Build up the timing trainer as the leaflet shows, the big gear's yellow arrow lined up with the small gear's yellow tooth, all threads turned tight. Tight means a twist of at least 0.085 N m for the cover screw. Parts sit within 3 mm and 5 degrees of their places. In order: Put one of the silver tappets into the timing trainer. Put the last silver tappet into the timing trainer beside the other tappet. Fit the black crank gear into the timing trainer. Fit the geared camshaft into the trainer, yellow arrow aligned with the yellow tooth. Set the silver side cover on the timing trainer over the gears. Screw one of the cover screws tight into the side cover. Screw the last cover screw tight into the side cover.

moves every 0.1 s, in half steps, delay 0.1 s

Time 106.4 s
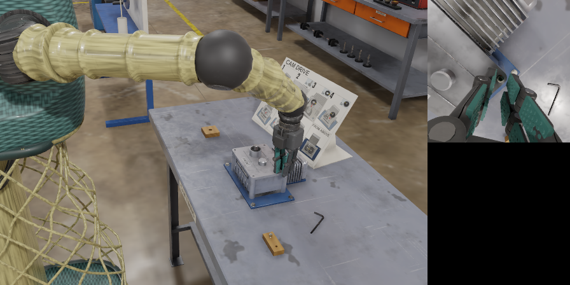C531 R561694537500600500575500434019e505574451

hold
hold
hold
R499500502500500500481
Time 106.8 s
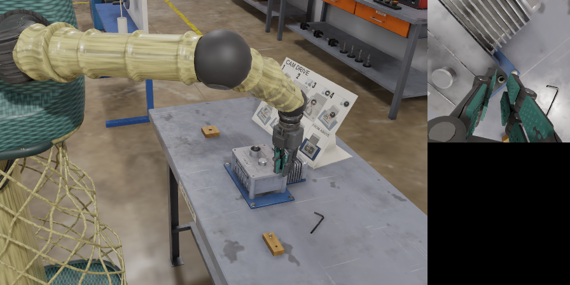C531 R561694538500600500576500435019e505574451

hold
hold
hold
hold
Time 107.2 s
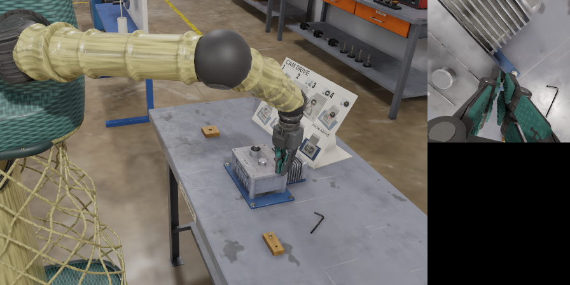C531 R561694538500600500576500435008e505574451

R498500501500524500500
R495500505500556500500
R493500509500582500500e507456535
R492502512500596500500e510410575
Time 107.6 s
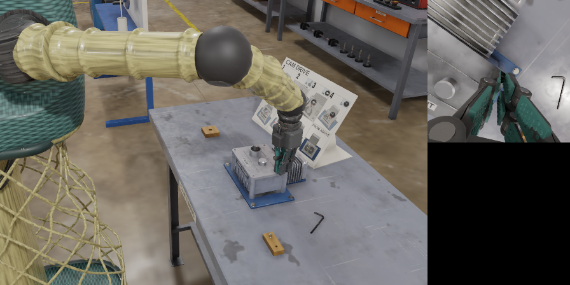C531 R560694538500600500555500416008e505573452

R494500513500602500500e509416579
R498500514500604500500
R501500513500606500500
R503500511500606500500
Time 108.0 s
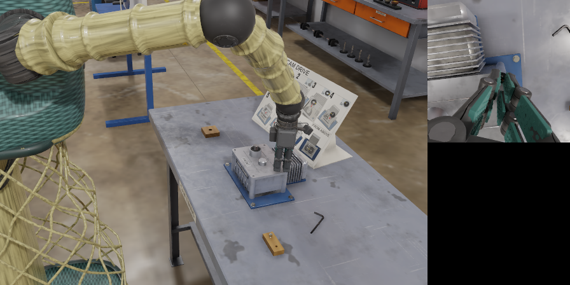C531 R560694541500600500481500402008e507558466

R505500512500606500500e503478540
R507500510500608500500
R508500508500610500500
R510500507500614500500
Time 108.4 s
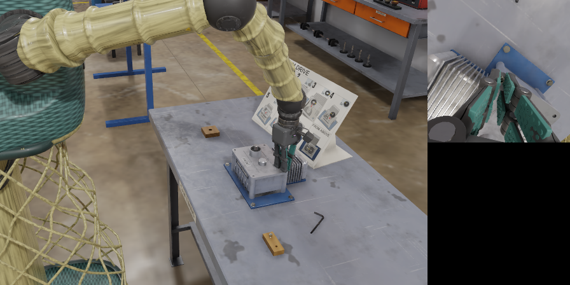C531 R561694543500600500415500447008e508552475

R511500505500616500500e500474552
R512500501501616498500e498474551
R511500499499614498500e497472557
R509502496498616499500e496474561
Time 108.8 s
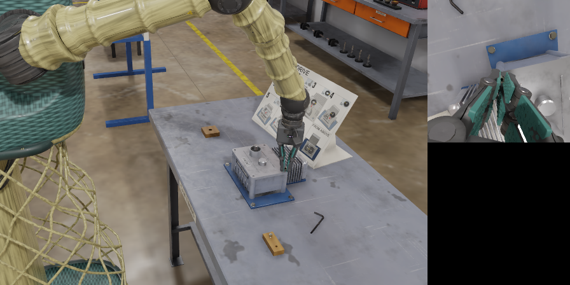C531 R564694543500600501405500530008e508546486

R508500494500618500500
R507502491498616499500
R505502491498614499500
R501502488498616499500
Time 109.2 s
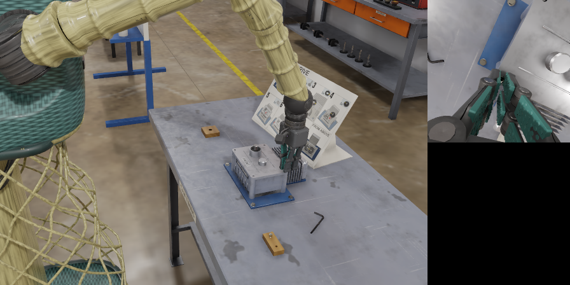C531 R566694541500600501462499592008e507541498

R499502487498618499500
R497502489498614501500e489484563
R494502490498614501500e489488563
R491502489498616501500e488490567
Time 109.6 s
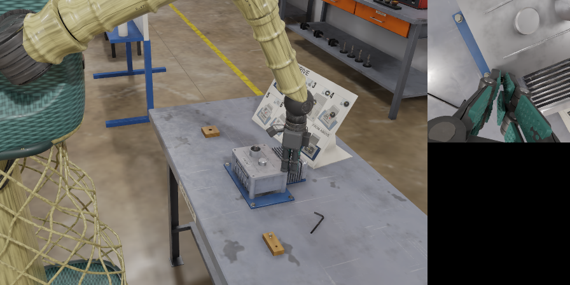C531 R566694539500600501547499588008e505537511

R490500491498616501500e485490570
R487500494498616501500e484494572
R487500496498616501500e482496574
R485500500498616501500e482500574
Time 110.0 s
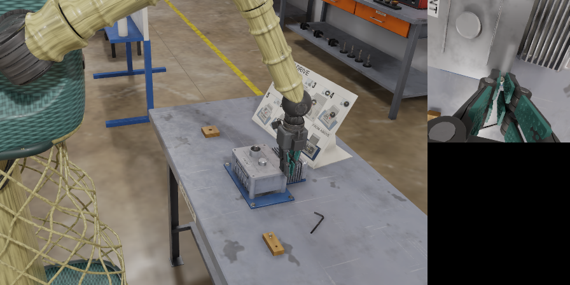C531 R564694537500600501598499519008e502535525

R487500503498612501500e483502570
R488502505498602501500e486504558
R491502504499582502500
R493502502500548500500
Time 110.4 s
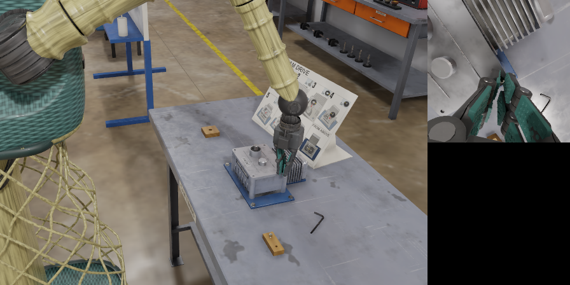C531 R561694538500600500583500445009e498535538

hold
hold
R498502499499500502510
hold
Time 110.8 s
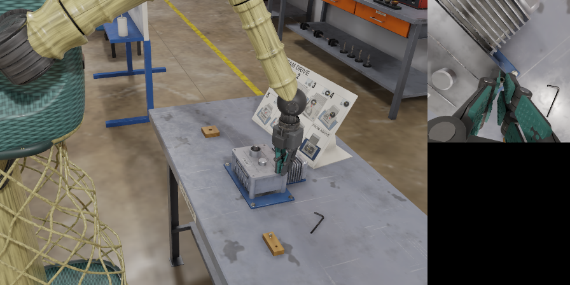C531 R561694538501600500574500433009e497535542

hold
hold
R500500500500494500500
R502500499500470500500
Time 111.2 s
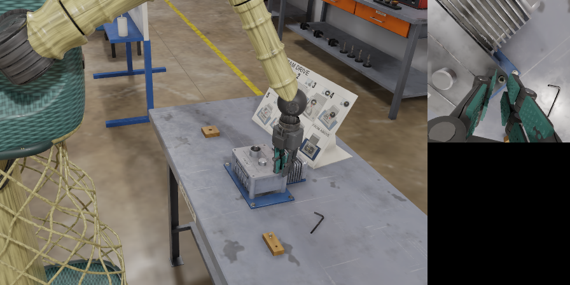C531 R561694538500600500575500433019e497535542

R505498497500442500500
R509498496500418500500
R511500497500404500500
R513500499500398500500
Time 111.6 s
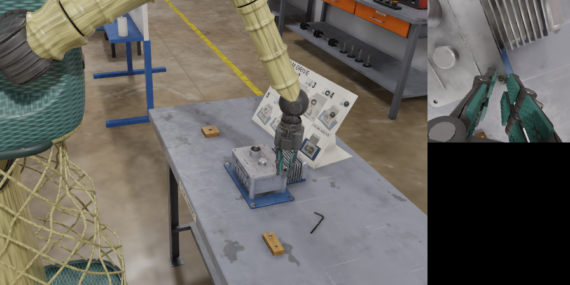C531 R562694537500600500597500476019e499534535

R512498503500396500500e516502436
R511500505500398500500
R509500505500398500500
R509500507500398500500
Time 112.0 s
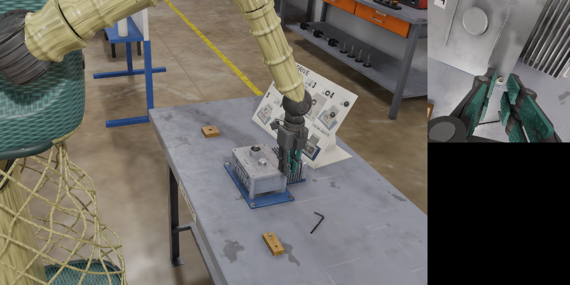C531 R565694538500600500586500551019e502535523

R506500508502400501500
R504500509502412501500
R502500509500430500500e507510458
R500500506500458500500
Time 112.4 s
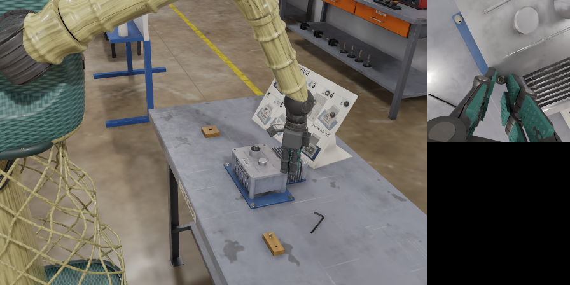C531 R566694539500600500533500594019e505537511

hold
hold
R499500498500530500500
R498500493500556500500
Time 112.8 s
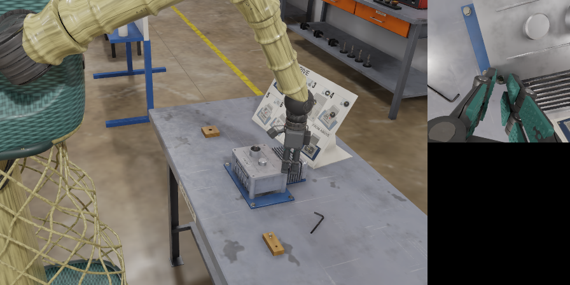C531 R566694540500600500524500597019e505538508

R497500495500566500500
R495500495498562499481
R497500497498540499500
hold
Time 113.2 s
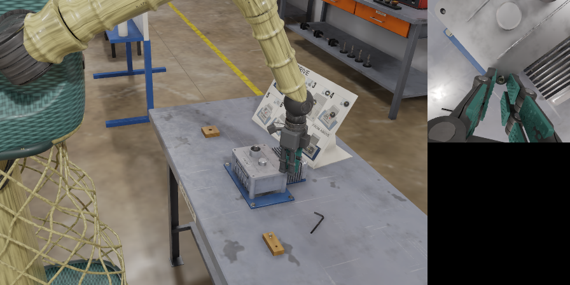C531 R565694538500600500564500577014e504536515

hold
R500500500500504500500
R499500498500526500500
R495500496501554498500
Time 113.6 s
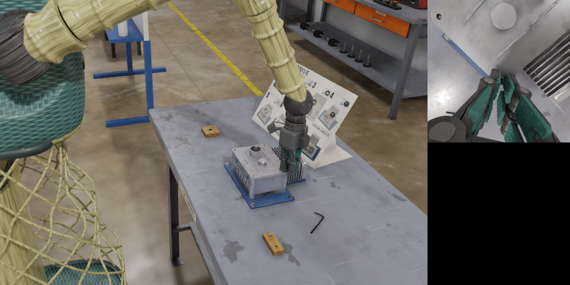C531 R565694538500600500567500574008e504536516

R493500496500578500500
R491500495500590500500e489494549
R490500497498594499500e487496553
R487500501498598501500
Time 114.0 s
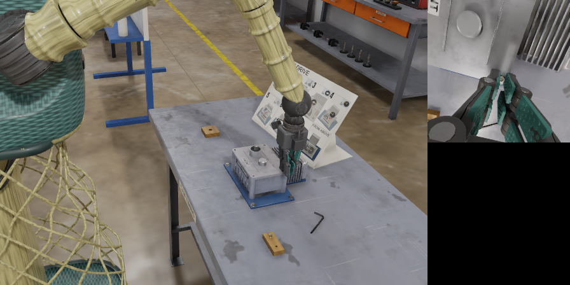C531 R564694537501600501597499523009e502535523

R489502503499596502500
R491502504500592500500
R491502504500582500500
R493502504499568502500
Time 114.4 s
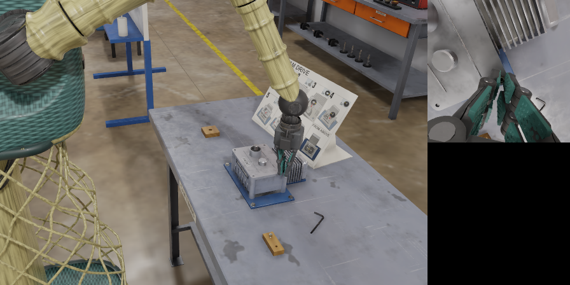C531 R562694537501600501589499454008e499534535

R495502503499540502500
hold
hold
R500502500500500500510
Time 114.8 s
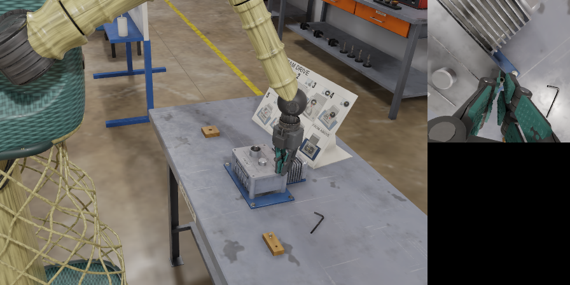C531 R561694538500600500575500434008e497535542

hold
hold
hold
hold
hold
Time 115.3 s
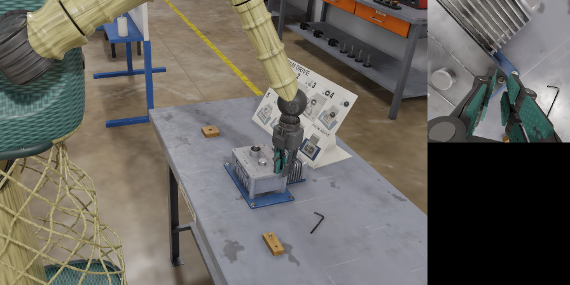C531 R561694538500600500575500434019e497535542

R498486499500498500500
R497474495500492500507
R495470482500470500500
R491478464500448500500
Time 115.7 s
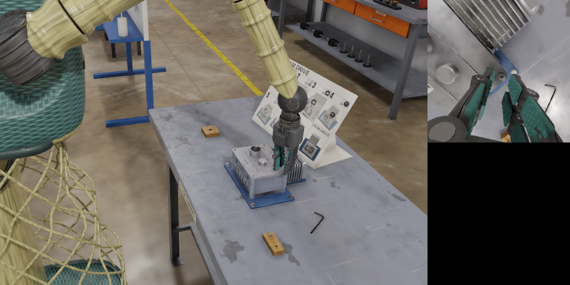C531 R561691537500600500579500438026e496533541

R489490449500426500500e510476418
R487498440500410500500e515482400
R487504436499404502500e516490397
R484508437499404502500e514496398
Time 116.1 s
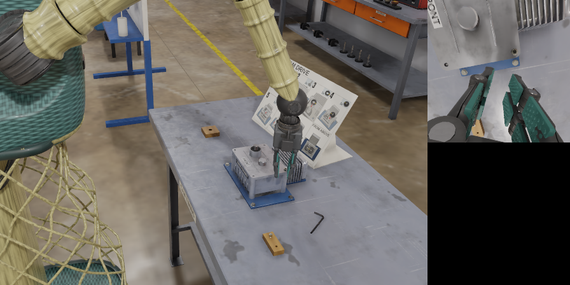C531 R558689525500600500600500492026e498528525

R487512436500402500500
R487514436500402500500
R485518436500404500500
R485520436500404500500
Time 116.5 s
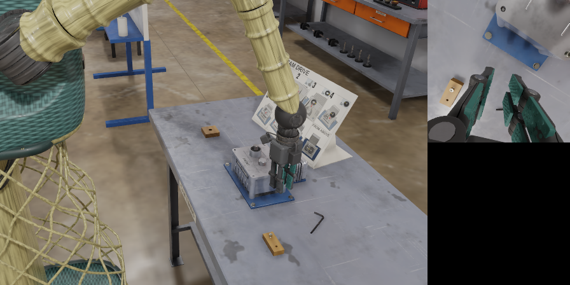C531 R555692511500600500579500562026e500528503

R485522436500402500500
R484524437500404500500e500526396
R484528437500404500500e497532398
R486532438500406500500e494536401
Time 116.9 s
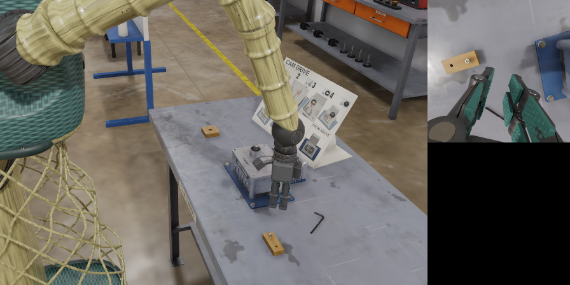C531 R552697497500600500517500599026e501532481

R488534447500418500500e494538415
R489534456500432500500e496538432
R492532471498454499500e500532456
R496526484498474499500e503524480
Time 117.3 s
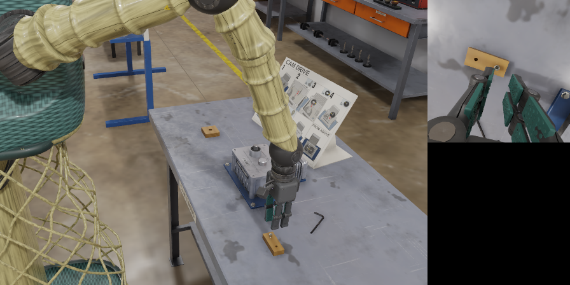C531 R550705486500600500461500592026e499540462

R498514493500488500500e504514495
R498504499500496500500e502504501
hold
hold
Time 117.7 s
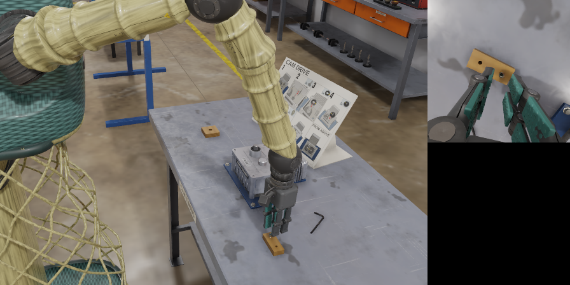C531 R549708485500600500453500588026e500543459

hold
hold
R500512500
R498524501
R498524501
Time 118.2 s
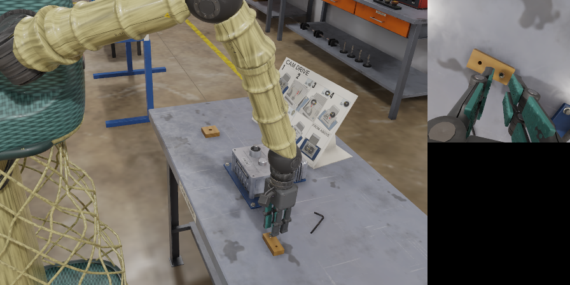C531 R549709485500600500453500588026e500544460

R499518502
R500508500
hold
hold
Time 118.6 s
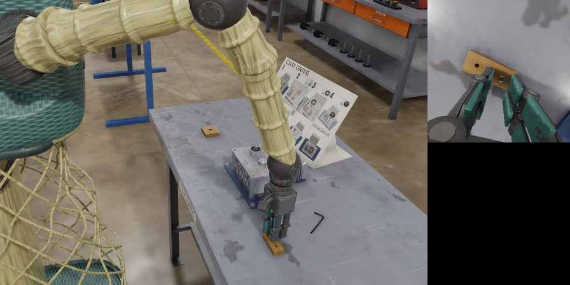C531 R549713485500600500453500588026e502547461

hold
R499500502500500500474
hold
hold
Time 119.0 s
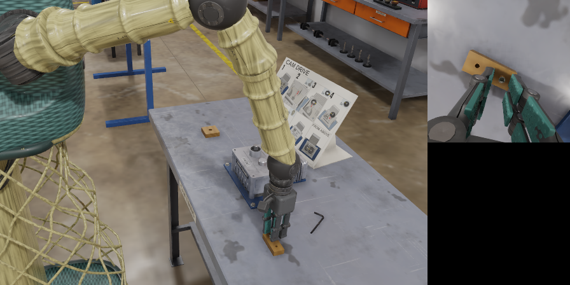C531 R549713485500600500453500588025e502547461

hold
hold
hold
R498488499
R498476501
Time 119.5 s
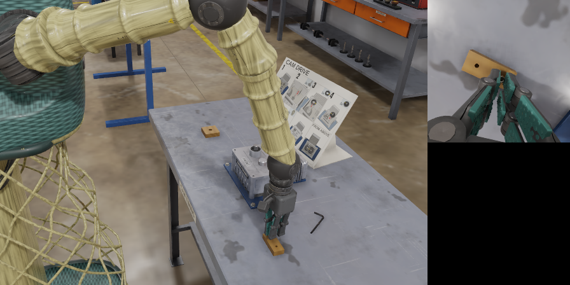C531 R549713485500600500453500588008e502547461

R499462502
R499454504500496500500
R495452517500478500500
R488456534500458500500e483474487
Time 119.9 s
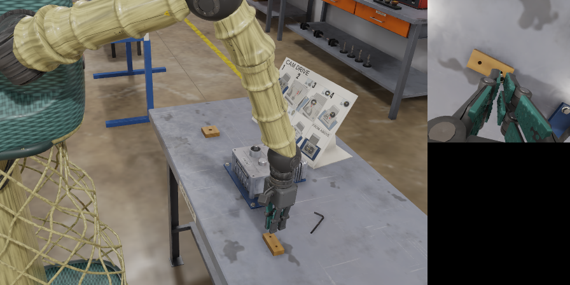C531 R549706485500600500452500588008e499542459

R484458551500434500500e485478487
R478460564499416502500e488484490
R478462573500408500500e490488491
R475468574500406500500e494496490
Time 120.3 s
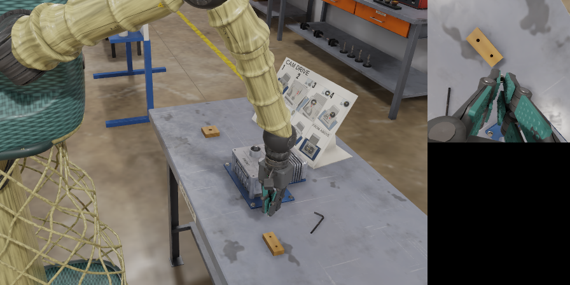C531 R546696495500600500418500557008e496536458

R475470574500406500500e496500491
R475472574500404500500
R476476572500404500500
R478478573500404500500e504508499
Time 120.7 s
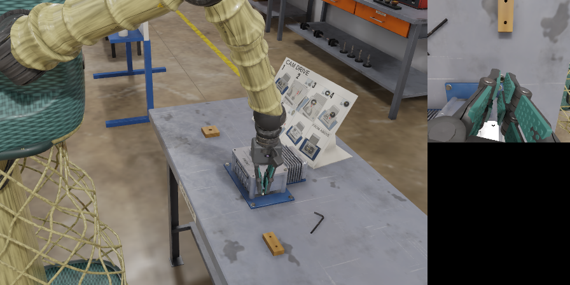C531 R540690511500600499401500488008e495535457

R475480574501404502500e506514500
R475480574501404502500e509512507
R475482574500404500500e511510513
R475484574500404500500e514512518
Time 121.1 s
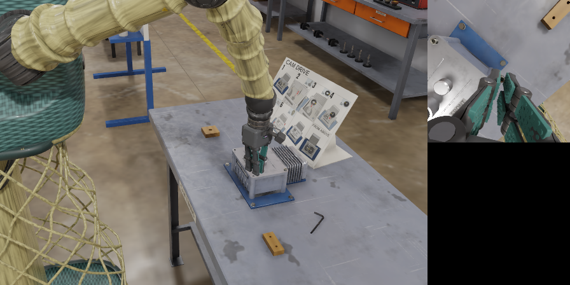C531 R535685527500600500434500425008e497537459

R475486576500402500500e514514523
R475490576502404501500e515514527
R475492574502404501500e517516530
R475496574500402500500e519518534
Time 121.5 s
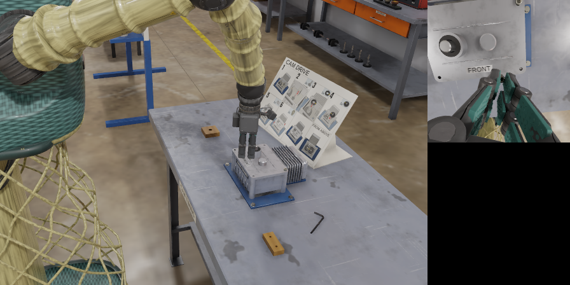C531 R530682543500600499501499400008e500539464

R475502574500402500500e520522539
R475508574502406501500e521524543
R478516563502418501500e520526539
R484524550500434500500e519528536
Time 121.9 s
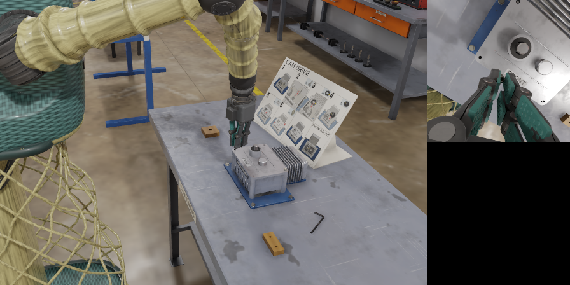C531 R525683559500600500567500426008e504544473

R490530530500458500500
R493528517500478500500
R498516506
hold
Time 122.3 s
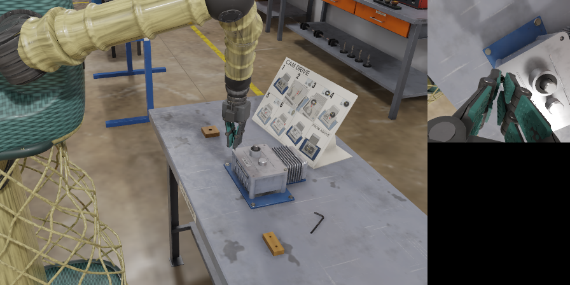C531 R522688567500600499589500454008e508549480

R498500499
hold
hold
hold
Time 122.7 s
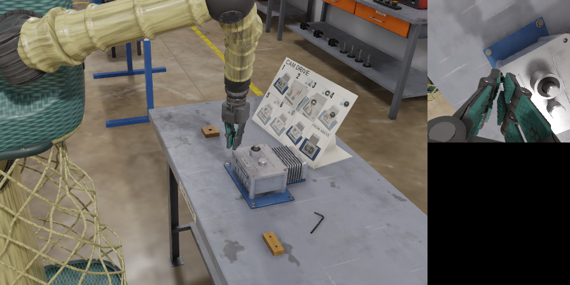C531 R522689567500600500589500454008e508549480

R500506500
R498512499499500502500
R498512499
R500510500
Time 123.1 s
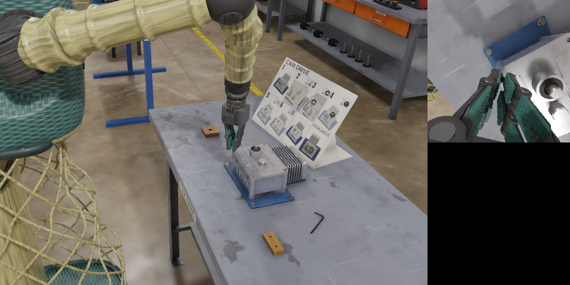C531 R522691567499600499589500454008e508550481

R500508500
R499506502
hold
hold
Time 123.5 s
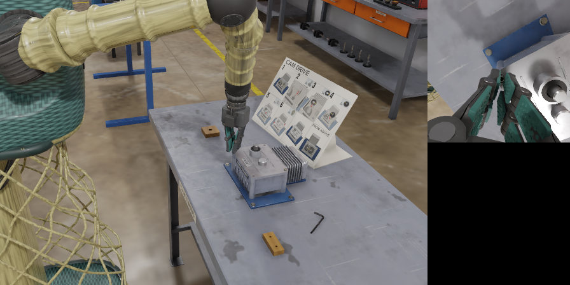C531 R522693567499600499589500454008e509551481

R500500500
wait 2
R499502502
R500506500502500499500
R500506500
R498504501501504498500
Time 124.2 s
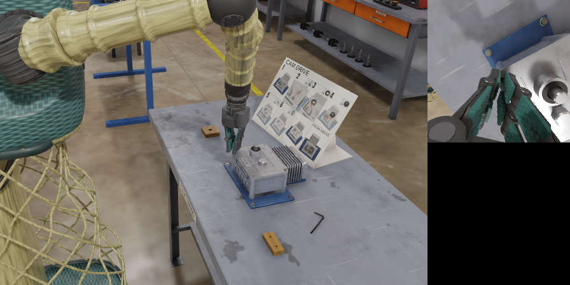C531 R522693567499600500589500454008e509552481

R497502503500532500500e500498506
R495502505500564500500e501498513
R492502508500586500500
R493502510500598500500e499486525
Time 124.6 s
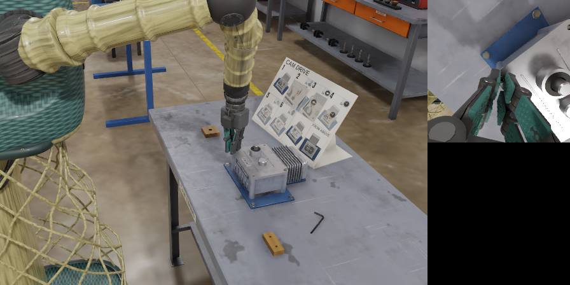C531 R521694567500600500575500434008e509551483

R495502511500602500500
R497502512502604501500
R499502512502604501500e498484531
R501502513499602502500e498486531
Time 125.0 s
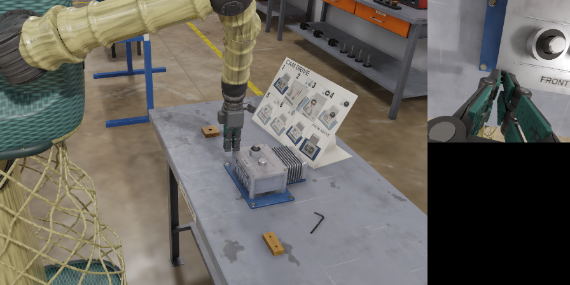C531 R520694569500600500510500401008e508547489

R503502511501602502500e496486536
R506502510502604501500e494480538
R508502508500606500500e493478540
R509502507500608500500e491478547
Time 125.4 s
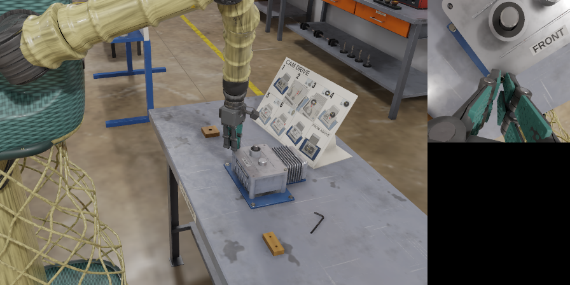C531 R521694572500600500437500422008e507543496

R511502505500610500500e489474549
R512502503500612500500e487474553
R513502499500616500500e484470558
R511502497498618499500e481470561
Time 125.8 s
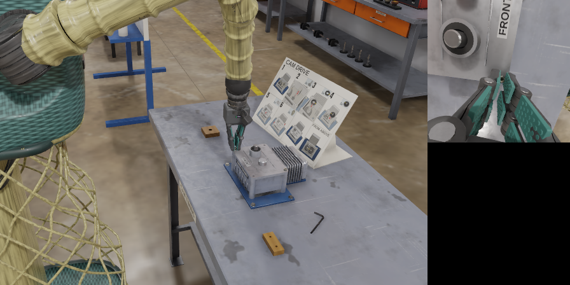C531 R523694573500600501400500494008e505538506

R510502494498618499500
R508502492498618499500
R507502490498616499500
R503502488498618499500
